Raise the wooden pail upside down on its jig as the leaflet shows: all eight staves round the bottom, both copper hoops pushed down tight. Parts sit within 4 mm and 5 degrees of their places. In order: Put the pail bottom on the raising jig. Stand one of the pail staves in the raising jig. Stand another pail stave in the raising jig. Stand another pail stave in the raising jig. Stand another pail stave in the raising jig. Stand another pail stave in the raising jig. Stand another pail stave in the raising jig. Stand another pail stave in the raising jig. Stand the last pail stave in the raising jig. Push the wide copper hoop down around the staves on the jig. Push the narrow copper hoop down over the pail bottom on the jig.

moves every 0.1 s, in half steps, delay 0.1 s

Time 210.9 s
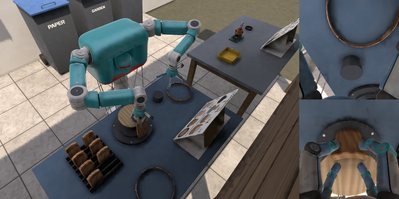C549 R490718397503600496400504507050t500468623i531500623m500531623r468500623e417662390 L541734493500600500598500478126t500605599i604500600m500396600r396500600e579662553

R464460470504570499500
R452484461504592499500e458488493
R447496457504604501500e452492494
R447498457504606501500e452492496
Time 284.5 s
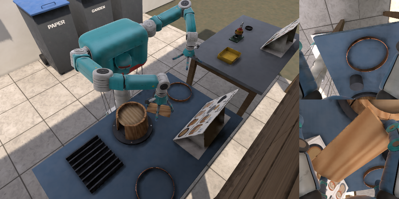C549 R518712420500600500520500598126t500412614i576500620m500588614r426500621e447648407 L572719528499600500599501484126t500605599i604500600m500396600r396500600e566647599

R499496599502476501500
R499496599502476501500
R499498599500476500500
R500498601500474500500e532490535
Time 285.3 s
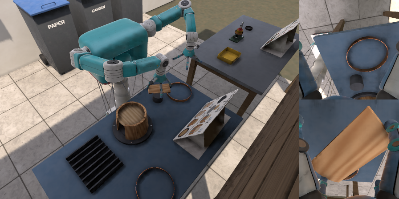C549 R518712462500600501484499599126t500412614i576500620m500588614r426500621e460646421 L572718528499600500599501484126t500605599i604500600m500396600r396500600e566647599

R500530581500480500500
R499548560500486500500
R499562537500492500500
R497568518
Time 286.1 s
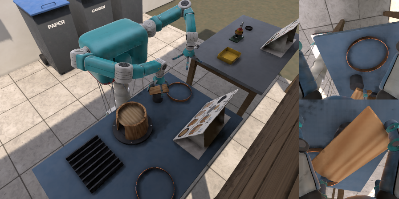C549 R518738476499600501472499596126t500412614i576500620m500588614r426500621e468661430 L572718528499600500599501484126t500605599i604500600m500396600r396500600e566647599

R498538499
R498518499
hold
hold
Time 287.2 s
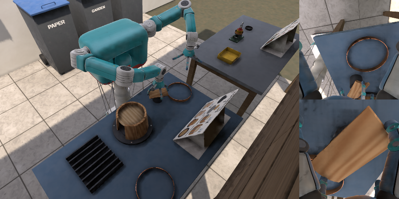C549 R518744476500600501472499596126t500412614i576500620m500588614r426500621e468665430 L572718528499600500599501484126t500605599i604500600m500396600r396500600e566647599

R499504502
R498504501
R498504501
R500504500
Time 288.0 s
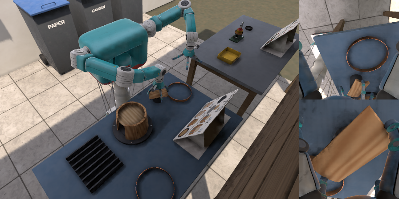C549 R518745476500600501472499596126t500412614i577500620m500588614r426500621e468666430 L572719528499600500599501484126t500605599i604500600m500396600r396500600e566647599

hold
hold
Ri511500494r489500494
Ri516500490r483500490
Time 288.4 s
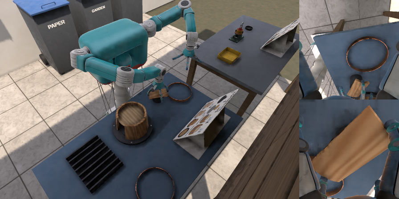C549 R517746476500600501472499596126t500412614i580500619m500588614r424500620e468666430 L572718528499600500599501484126t500605599i604500600m500396600r396500600e566647599

Ri517500490r482500489
Ri512500492r486500492
Ri502500499r495500497
Ri497500502r501500501
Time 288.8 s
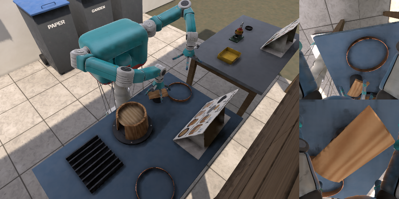C549 R517745476500600501472499596126t500412614i593500610m500588614r408500611e468666430 L572718528499600500599501484126t500605599i604500600m500396600r396500600e566647599

Ri495500504r504500503
hold
hold
R500486500
R500470500r500500501
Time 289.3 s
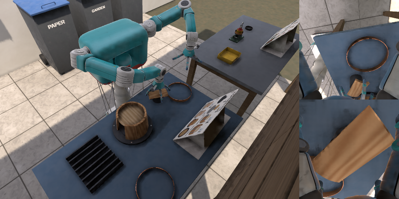C549 R517745476499600501472499596126t500412614i589500614m500588614r411500613e468665430 L572718528499600500599501484126t500605599i604500600m500396600r396500600e566647599

R499452502
R499440502
R500434500
R500436500
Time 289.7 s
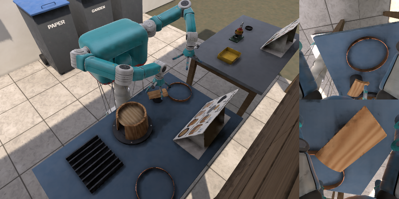C549 R518735476500600501472499596126t500412614i589500614m500588614r411500614e467659429 L572718528499600500599501484126t500605599i604500600m500396600r396500600e566647599

R498450501
R498466501e498474501
R499482502e498482501
Re498496499
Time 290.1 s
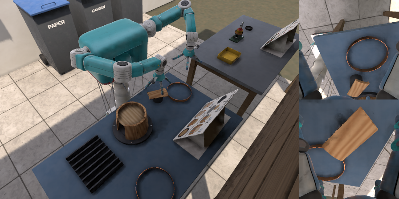C549 R518726476500600501472499596126t500412614i589500614m500588614r411500614e467654429 L572718528499600500599501484126t500605599i604500600m500396600r396500600e566647599

hold
hold
Rt500515509i484500509m500484509r516500509
hold
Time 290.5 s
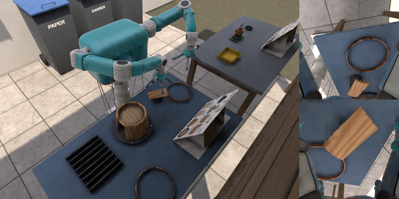C549 R518725476500600501472499596126t500412614i589500614m500588614r411500614e467654428 L572718528499600500599501484126t500605599i604500600m500396600r396500600e566647599

Rt500513508
Rt500506503r507500503
Rm500498501
hold
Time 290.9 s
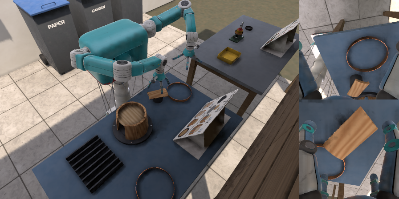C549 R518726476500600501472499596126t500427623i573500623m500573623r427500623e467654428 L572718528499600500599501484126t500605599i604500600m500396600r396500600e566647599

hold
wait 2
R497494497500516500500t500504500i495500500m500495500r504500500
R491492494500536500500t500512500i487500500m500487500r512500500
R488490491498556499500r512500500
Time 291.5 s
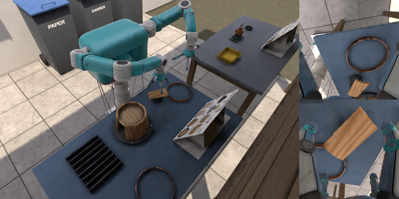C549 R517725476500600501480499598126t500430623i570500623m500570623r430500623e466653428 L572719528499600500599501484126t500605599i604500600m500396600r396500600e566647599

R486488490498568499500t500510500i489500500m500489500r511500500
R485486488501576498500t500506500i489500500m500489500r511500500e490478489
R483486487501578498500t500506500i488500500m500488500r511500500e487470488
R483486485500576500500t500505500i488500500m500488500r511500500
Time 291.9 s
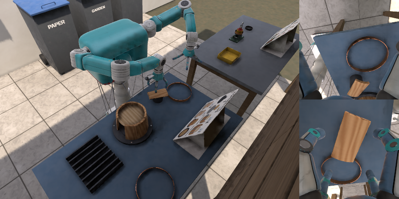C549 R514723473500600501531499595100t500442623i555500623m500556623r444500624e464648425 L572718528499600500599501484126t500605599i604500600m500396600r396500600e566647599

R485486488500576500500t500506500i488500500m500488500r511500500
R485486488498578499500t500507500i488500500m500488500r511500500
R485486488498578499500t500508500i490500500m500490500r511500500e487476493
R485486488500578500500t500509500i495500500m500495500r505500500e487472495
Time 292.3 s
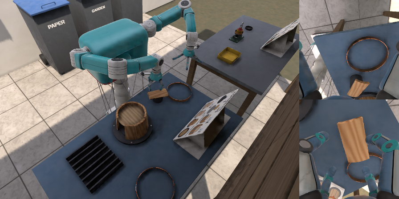C549 R511721470500600500578500562078t500450623i542500623m500542623r457500623e461644423 L572719528499600500599501484126t500605599i604500600m500396600r396500600e566647599

R485486488500576500500t500509500i496500500m500496500r505500500
R483486487500576500500t500509500i498500500m500498500
R485484486500578500500t500507499i486500497m500486497r515500497
R483486487500578500500t500503500i499500500m500499500r501500500e485472496
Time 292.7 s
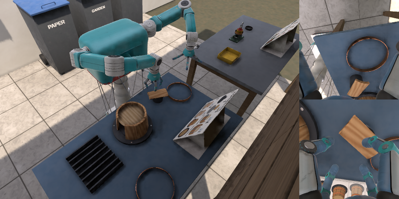C549 R508718467500600500599500510063t500461623i537500623m500537623r463500624e458639421 L572719528499600500599501484126t500605599i604500600m500396600r396500600e566647599

R485486488498578499500t500502500r499500500e485468500
R485486488499578498500e485470500
R485486486499576498500e484472498
R483486487500576500500e484472500
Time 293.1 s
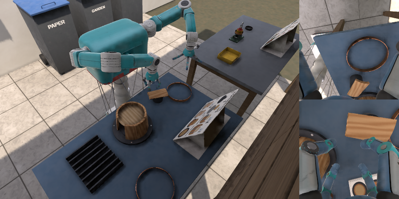C549 R504716464500600500588500453059t500463623i536500623m500536623r464500623e454632421 L572718528499600500599501484126t500605599i604500600m500396600r396500600e566647599

R485486488500578500500e485472502
R485486488500578500500e483472502
R485486488501578498500e482470504
R483486487499576498500
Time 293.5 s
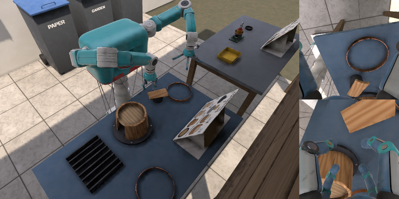C549 R501713461500600500548501412059t500464623i536500623m500536623r464500623e451626422 L572719528499600500599501484126t500605599i604500600m500396600r396500600e566647599

R485486488500572500500
R491490494500544500500
R496496499
R498498499500502500500
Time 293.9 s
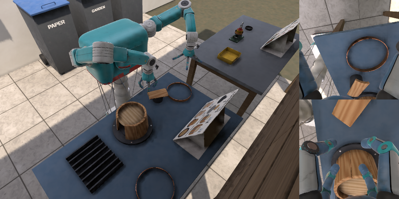C549 R499711459500600500509500400059t500464623i536500623m500536623r464500623e449622422 L572718528499600500599501484126t500605599i604500600m500396600r396500600e566647599

hold
hold
R499498502e503522482
R499498504e502550461
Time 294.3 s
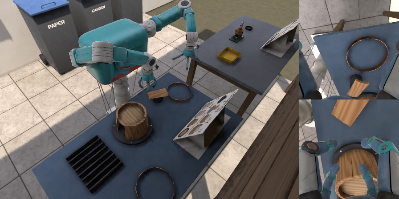C549 R499711459500600500509501400059t500464623i536500623m500536623r464500623e449624421 L572718528499600500599501484126t500605599i604500600m500396600r396500600e566647599

Re501566455
Re501574457
R499498504e503576464
Re502578468
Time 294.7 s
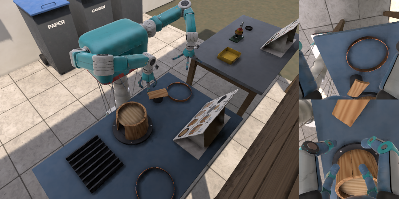C549 R499711459500600501509501400059t500464623i536500623m500536623r464500623e449639411 L572719528499600500599501484126t500605599i604500600m500396600r396500600e566647599

Re505582474
R499500502e505584481
R499500504e505586487
Re507588496
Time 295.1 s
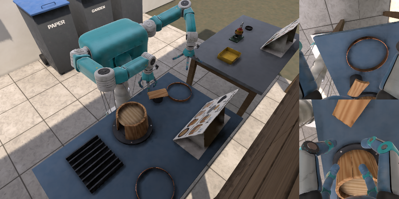C549 R499712459500600500509500400059t500464623i536500623m500536623r464500623e449657407 L572718528499600500599501484126t500605599i604500600m500396600r396500600e566647599

R494496498500520500500e498564493
R487494495501550496500
R481496495506566485500
R477508500514564471500
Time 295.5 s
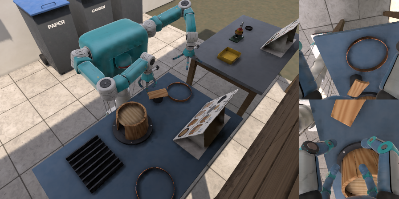C549 R497711459503600501485502401059t500464623i536500623m500536623r464500623e446666404 L572718528499600500599501484126t500605599i604500600m500396600r396500600e566647599

R478518507518548463500e446580469
R482522512518526463500e451646491
R486522513516514463500e450660510
R489522512514512462500e442634516
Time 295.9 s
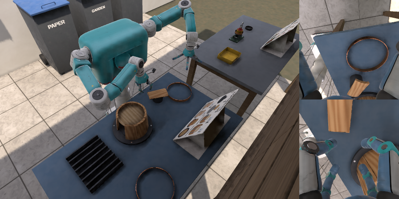C549 R494715460530595510459522411059t500464623i536500623m500536623r464500623e435691401 L572719528499600500599501484126t500605599i604500600m500396600r396500600e566647599

R486530515517508451500e412614512
R484542521521502437500
R483536518514500446500
R488522515510498463500e409584540
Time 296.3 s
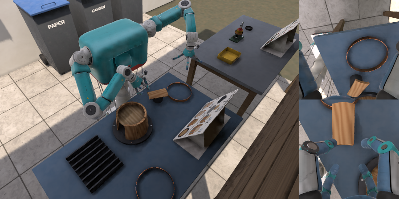C549 R492722463564575519469548418059t500464623i536500623m500536623r464500623e413714404 L572718528499600500599501484126t500605599i604500600m500396600r396500600e566647599

R496514514507498473500e422610585
R495514511506500477500e423632637
R492514508506500479500e423606637
R492516506506502477500e426558594
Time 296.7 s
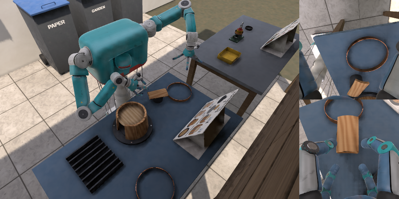C549 R491726465577559523480557420059t500464623i536500623m500536623r464500623e396737428 L572718528499600500599501484126t500605599i604500600m500396600r396500600e566647599

R496528507507502473500e416526559
R496550514512500464500
R495566517512498462500
R496568514507500475500
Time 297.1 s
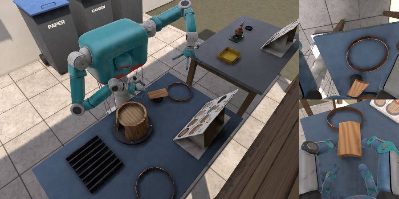C549 R490734467589539526494565425059t500464623i536500623m500536623r464500623e376741440 L572718528499600500599501484126t500605599i604500600m500396600r396500600e566647599

R504558507
R507546504
R505530503
R501512502
